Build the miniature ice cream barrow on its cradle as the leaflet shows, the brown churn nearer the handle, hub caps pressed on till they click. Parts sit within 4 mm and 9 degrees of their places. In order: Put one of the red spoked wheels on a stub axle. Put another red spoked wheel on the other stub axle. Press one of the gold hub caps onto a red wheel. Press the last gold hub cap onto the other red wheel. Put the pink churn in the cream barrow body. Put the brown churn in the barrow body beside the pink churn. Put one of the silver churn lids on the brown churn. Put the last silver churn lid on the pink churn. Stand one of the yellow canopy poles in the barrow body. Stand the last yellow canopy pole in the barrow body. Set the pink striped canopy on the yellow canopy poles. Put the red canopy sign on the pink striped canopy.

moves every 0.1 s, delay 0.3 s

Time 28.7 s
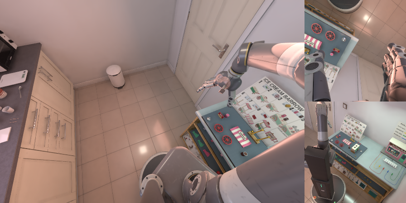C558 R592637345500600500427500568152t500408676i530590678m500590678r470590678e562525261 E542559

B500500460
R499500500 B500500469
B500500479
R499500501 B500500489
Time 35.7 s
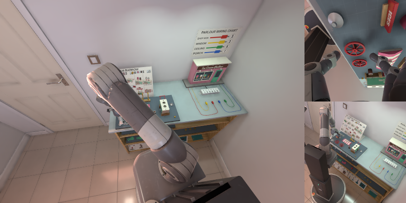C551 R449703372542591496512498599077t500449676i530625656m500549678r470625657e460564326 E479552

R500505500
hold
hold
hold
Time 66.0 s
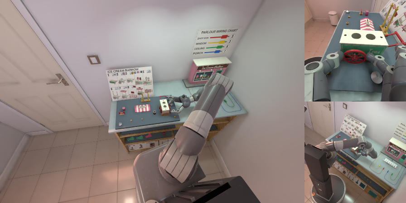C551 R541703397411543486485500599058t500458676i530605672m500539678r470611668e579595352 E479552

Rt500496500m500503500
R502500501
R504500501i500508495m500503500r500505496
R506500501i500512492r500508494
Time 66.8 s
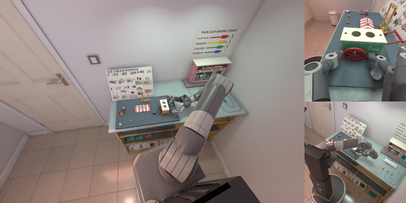C551 R543703398411543486485500599067t500454676i530614666m500544678r470617664e580596352 E479552

Ri500505496r500505496
Ri500505496
Ri500502498r500503497
Rr500501499
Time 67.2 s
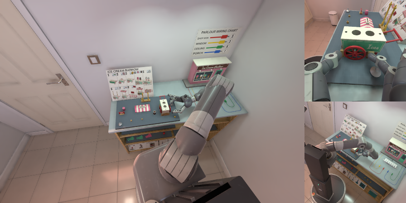C551 R545703398411543486485500599067t500454676i530622660m500544678r470622660e581596352 E479552

Ri500501499
hold
Ri500503497
R501501500t500508500i500502498m500492500
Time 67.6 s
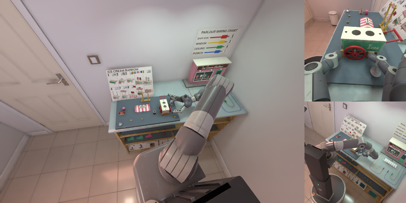C551 R544703398411543486485500599067t500454676i530622659m500544678r470625657e581596352 E479552

R501502500502500501500t500512500m500488500
R501503500t500512500m500488500
R500503499502501500500t500512500m500489500
R500503500502501500500t500503499i500502498m500495499r500498501
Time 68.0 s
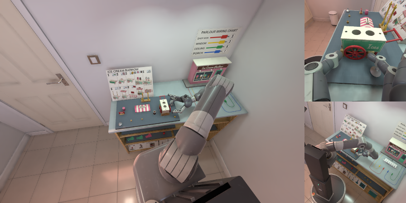C551 R545703398411543486484500599060t500457676i530622659m500540678r470625657e581596352 E479552

R500502500t500502500i500503497m500498500r500499500
R500502500501500500500t500502500i500503497m500498500
R500501500502500500500t500505499i500501499m500494499r500498502
R500501499t500501500i500503497m500499500r500501499
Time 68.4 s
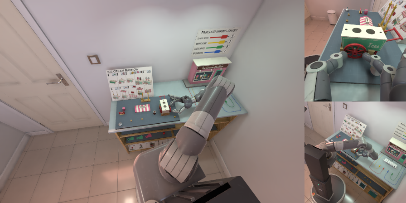C551 R545705398410542488485497599038t500467676i530622660m500529678r470623658e582597351 E479552

Rt500503499i500503498m500496499r500500501
R499500500t500501501i500504496m500501501r500502499
R496500500t500502500i500503497m500497500r500500501
R493500499i500502498m500502501r500500499
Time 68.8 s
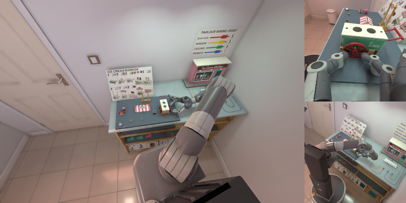C551 R545705398410542489485495599033t500470675i530620661m500526678r470623658e582598351 E479552

R493500499r500500499
R494500499i500501499m500502500r500501499
R496500499
hold
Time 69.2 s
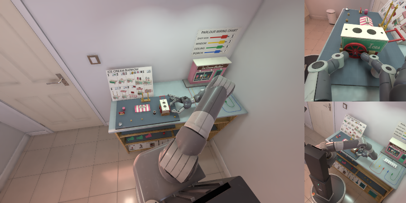C551 R543705397410542489485495599031t500471676i530624658m500525678r470623658e582597351 E479552

R499500500
R501500500
R505500501
R509497501
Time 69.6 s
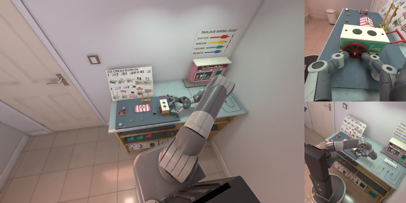C551 R542705397410543489485495599032t500471676i530625657m500526678r470625657e581596351 E479552

R511492501
R508489501
R502489501
R499492500
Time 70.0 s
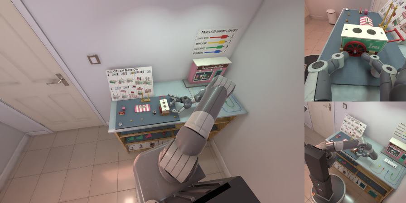C551 R544705398410543489485495599032t500471676i530625657m500526678r470625657e582597351 E479552

R499496500
hold
hold
Rt500497501m500503501
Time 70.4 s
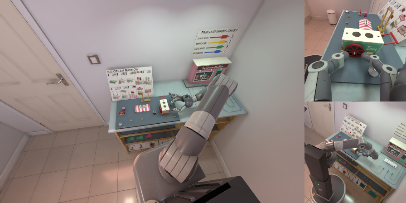C551 R546701398410543489485495599032t500471676i530625657m500526678r470625657e582594349 E479552

Rt500486505m500515504
Rt500459506m500539505
Rt500449502m500544503
Rt500452496m500540498
Rt500469494m500526495
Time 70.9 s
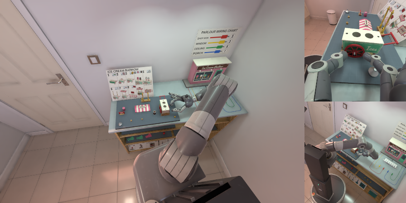C551 R546701398410543489485495599049t500464679i530625657m500536681r470625657e582594350 E479552

Rt500485496m500518495
Rt500493498
Rt500496498
R500500498501502498500t500505499m500493500
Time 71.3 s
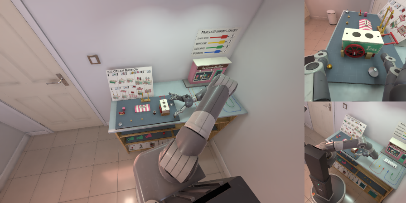C551 R546701398410542489485495599147t500412678i530625657m500583680r470625657e582594350 E479552

R501500494502504493500t500510499m500488500
R502499490502506487500t500510499m500489499e486461494
R501498488503509480500t500509499m500490499e476446491
R501499487503512475500t500508499m500489499e468438487
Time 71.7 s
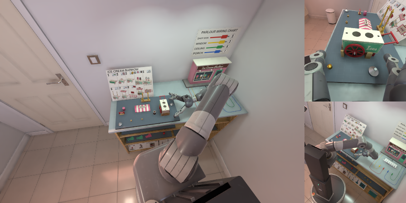C551 R546701397411545491487494599149t500412677i530625657m500585679r470625657e582593349 E479552

R501499486502513472500t500507500m500488500
R501499487500513471500t500507500m500487500
R500499489498514471500t500507500m500487501
R500499490497513472500t500508499m500487500
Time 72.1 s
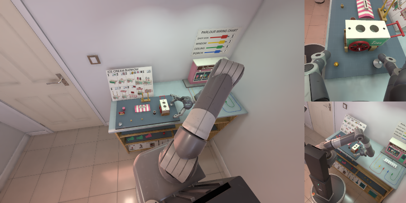C551 R547701392429570506501493600123t500424676i530625657m500570678r470625657e573571345 E479552

R500500491496511475500t500508500m500488500
R500500492495510477500t500509500m500488497e451482497
R499501494494509480500t500509500m500488491e454489500
R499501495495508483500t500510500m500487484e455495503
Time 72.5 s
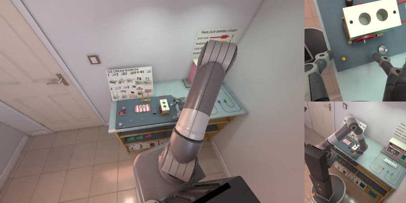C551 R548702387466593514519492598098t500432676i530625657m500554678r470625657e552551340 E479552

R499501496495507485500t500510500m500489486e453500506
R499502496494507485500t500510500m500490491e449505507
R499503495493507485500t500511495m500490497e445510508
R500503495493507485500t500512490m500494499e443514508
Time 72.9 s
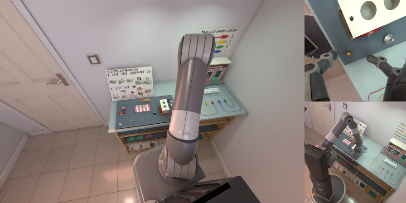C551 R549702384493599509531493595071t500442676i530625657m500537666r470625657e533545339 E479552

R500503495493507485500t500512485m500495500e444518508
R501506495494506487500t500513486m500497500e455520508
R501510496495504491500t500510491m500497500
R501508498t500507496
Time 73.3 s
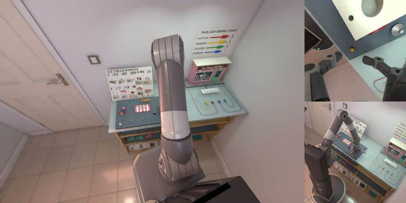C551 R549703381515599499541495591046t500457670i530625657m500527660r470625657e512548342 E479552

R500504499499500498500t500505499
R500501499t500505501
Rt500504500m500499499
Rt500501500m500501500
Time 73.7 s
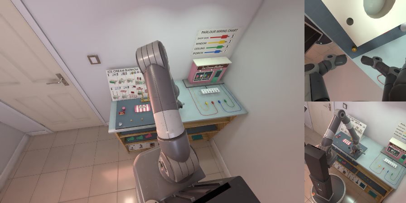C551 R550706380525597493546495589031t500469657i530625657m500524660r470625657e499555345 E479552

R500504500i500500501m500498500
R500508500t500502499i500495505m500496498r500495504
R500513501t500501500i500499501m500500501r500500501
R500517501t500502501m500502501r500501499
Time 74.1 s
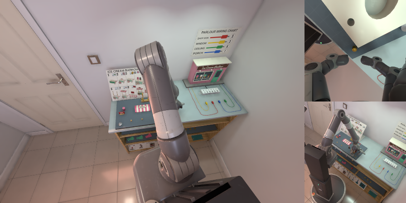C551 R550706380525596493545495589028t500473658i530625657m500523660r470625657e498555345 E479552

R500516500t500501501i500503497
R500511500
R500506500
hold
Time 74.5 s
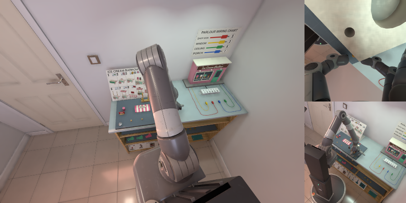C551 R550712379525596492546495589026t500474658i530622659m500523660r470623658e498559349 E479552

Ri500504496
hold
Rt500502500i500503498m500498500
Rt500505500m500495500
Rm500495500
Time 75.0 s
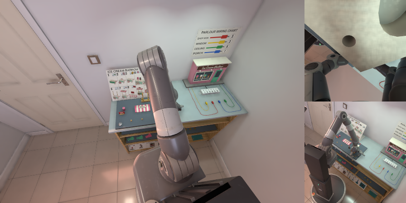C551 R550715380525596493545495589026t500474658i530622659m500523660r470624657e499561351 E479552

Rt500504500m500495500
Rt500503500m500495500
Rt500503500m500495500
Rt500504500m500496500
